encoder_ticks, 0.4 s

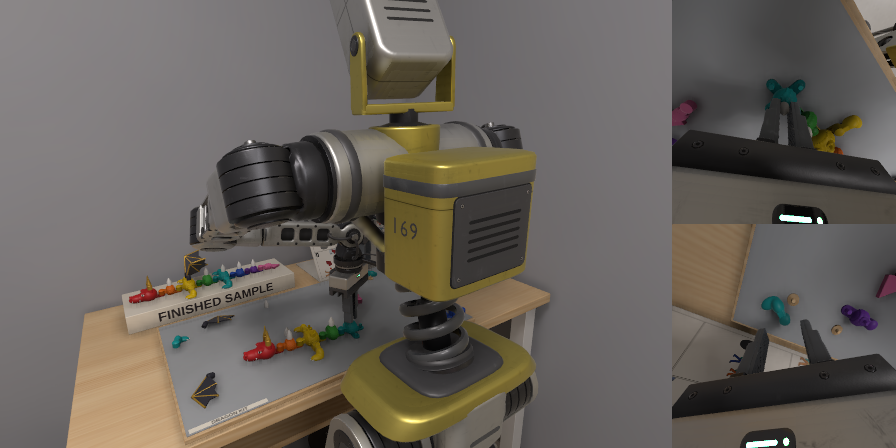R joints 73 37 -92 64 -97 73 -9, 542 -270 70, 0 0 -100, -60 80 0, 43. L joints 68 5 -103 101 -115 81 -50, 290 -52 55, 0 0 -100, -50 87 0, 12. Torso joints 431. Base. Camera -405 377 516, 83 -48 -27, -51 -86 -4
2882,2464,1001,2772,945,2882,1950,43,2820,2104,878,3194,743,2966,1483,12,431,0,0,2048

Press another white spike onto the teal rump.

2884,2465,1001,2774,946,2884,1950,43,2828,2106,884,3203,752,2973,1488,0,431,0,0,2048
